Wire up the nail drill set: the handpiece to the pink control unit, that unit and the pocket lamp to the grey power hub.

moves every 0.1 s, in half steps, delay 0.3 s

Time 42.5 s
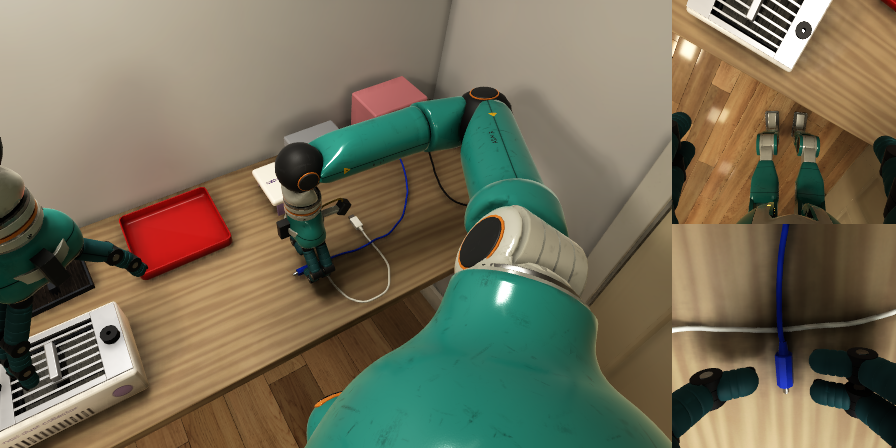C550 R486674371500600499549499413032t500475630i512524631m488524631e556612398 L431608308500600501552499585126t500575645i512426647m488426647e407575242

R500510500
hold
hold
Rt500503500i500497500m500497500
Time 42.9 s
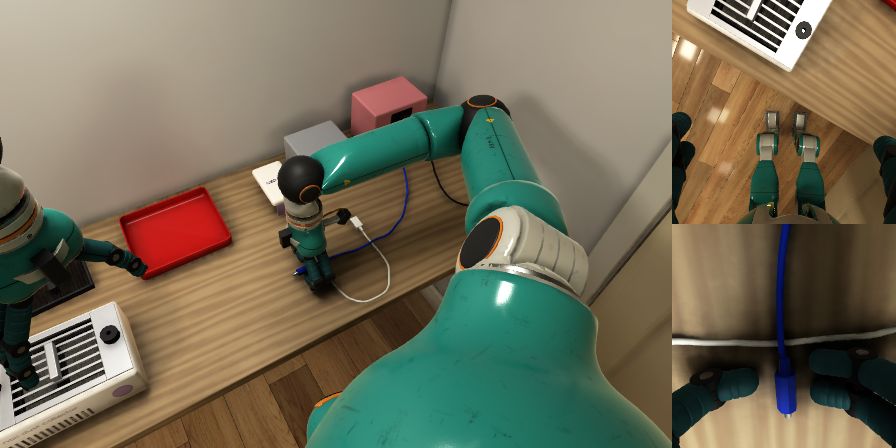C550 R486679371500600500549500413032t500475629i512524630m488524631e557615397 L431608308500600501552499585126t500575645i512426647m488426647e407575242

R500502500t500506498i500496499m500496499
Rt500512495i500491497m500491497
Rt500517491i500486494m500486494
Rt500515492i500487494m500487494
Rt500511496i500490496m500489496
Rt500510496i500492497m500490496
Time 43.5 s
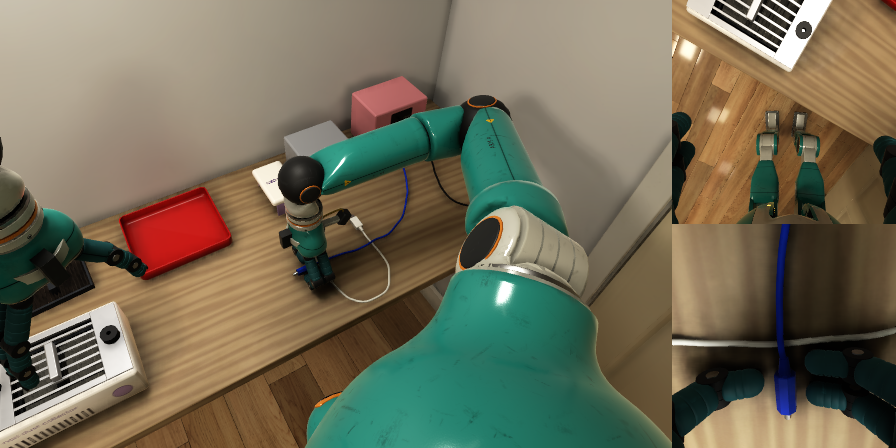C550 R486679371500600499549500413022t500481627i512520629m488520629e557615397 L431608308500600501552499585126t500575645i512426647m488426647e407575242

Rt500511495i500492498m500489497
R500498500t500513493i500491497m500488496
R500498500t500513492i500490496m500487495
Rt500514491i500489495m500486494
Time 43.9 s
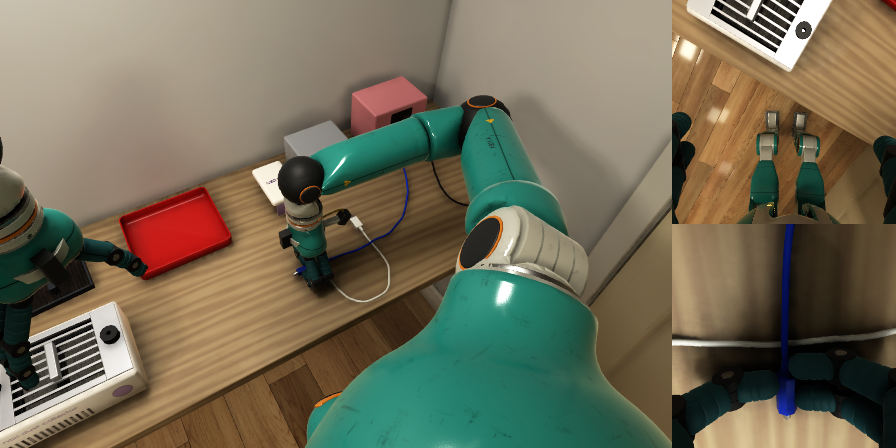C550 R486679371500600499549500413006t500489626i512511626m488513627e557615397 L431608308500600501552499585126t500575645i512426647m488426647e407575242

Rt500515491
R500500500i500488495m500486494
hold
R500498500
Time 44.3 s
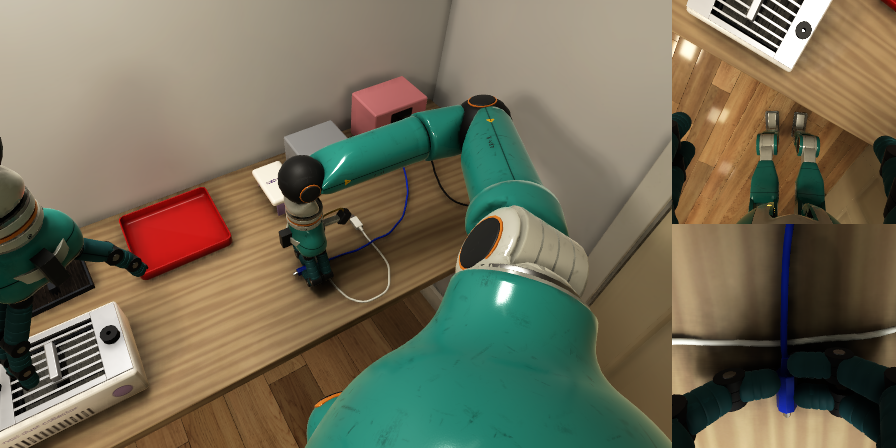C550 R486679371500600499549500413005t500489627i512510628m488513628e557615397 L431608308500600501552499585126t500575645i512426647m488426647e407575242

R500478500t500516489i500488493m500485492
R502456502500504500500
R505442515500514500500
R511438533500528500500
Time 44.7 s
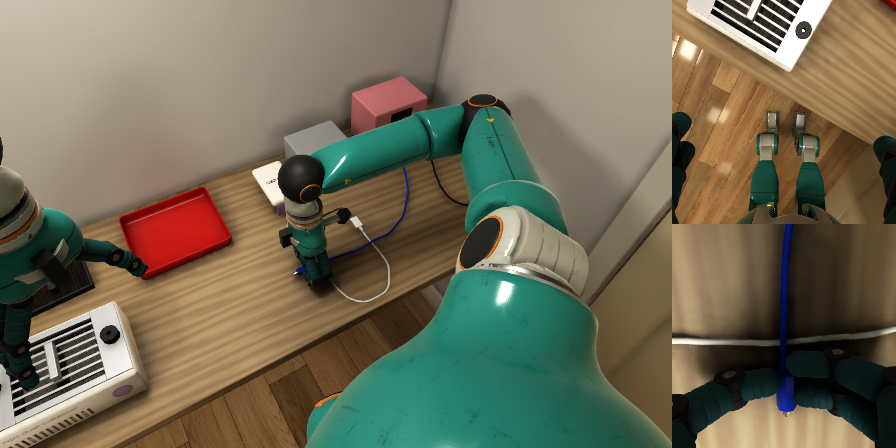C550 R486679371500600499549500413005t500489628i512510629m488513630e557615397 L431608308500600501552499585126t500575645i512426647m488426647e407575242

R520438558500550500500
R528440578500566500500
R531448585500574500500
R533458585500574498500
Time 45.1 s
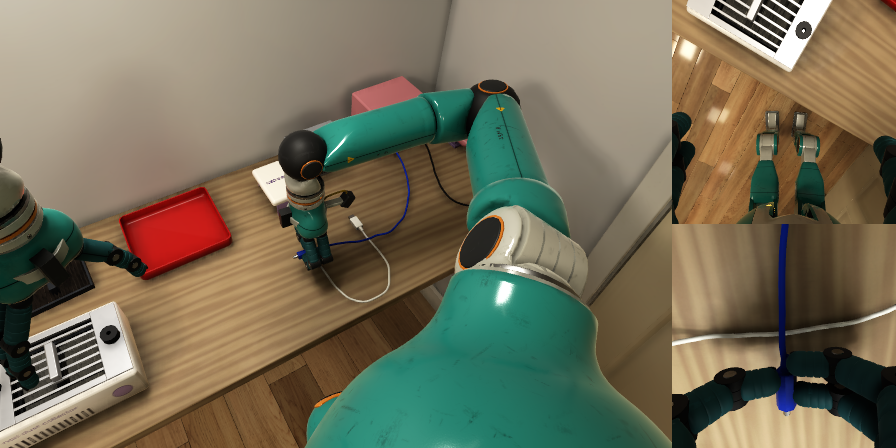C550 R487667375499600500540500408005t500489628i512510629m488513630e559607398 L431608308500600501552499585126t500575645i512426647m488426647e407575242

R535476585500574498500
R536492588500574500500
R538512586500574500500
R541528585502574500500
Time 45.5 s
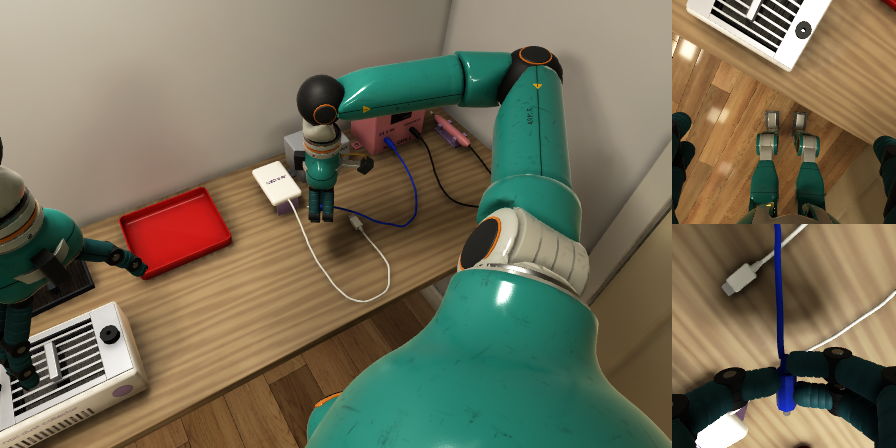C550 R494656392500600500488500401005t500489628i512510629m488513630e569592396 L431608308500600501552499585126t500575645i512426647m488426647e407575242

R541538583502572500500
R536540580502566500500
R520540566500546500500
R504540548500524500500
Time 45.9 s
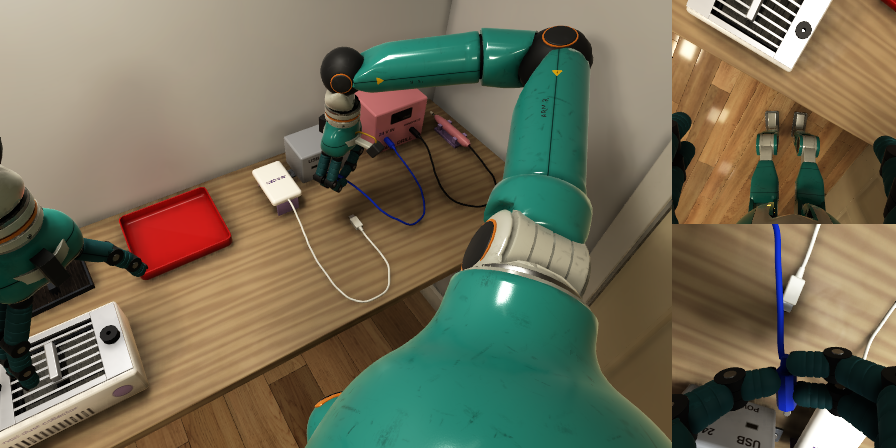C550 R502658411499600500437499422005t500489628i512510629m488513630e574584393 L431608308500600501552499585126t500575645i512426647m488426647e407575242

R492536535
R488530526502502498500
R491518514
hold
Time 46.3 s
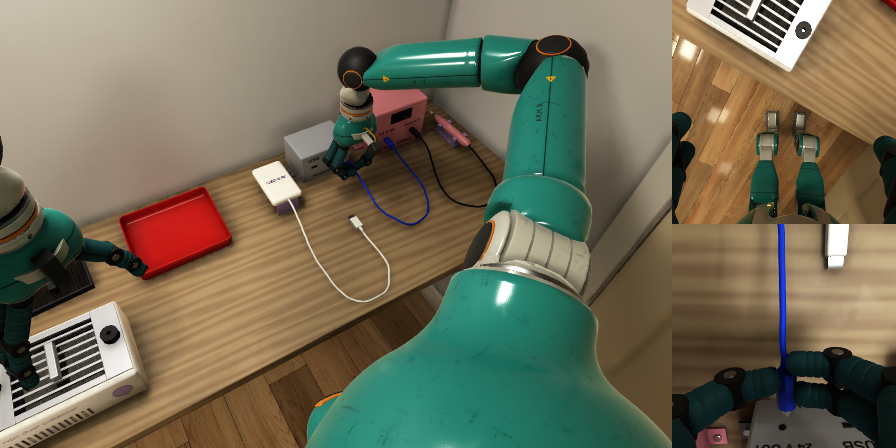C550 R507667425499600499414499449005t500489628i512510629m488513630e574590394 L431608308500600501552499585126t500575645i512426647m488426647e407575242

hold
hold
hold
R499500504500502502500
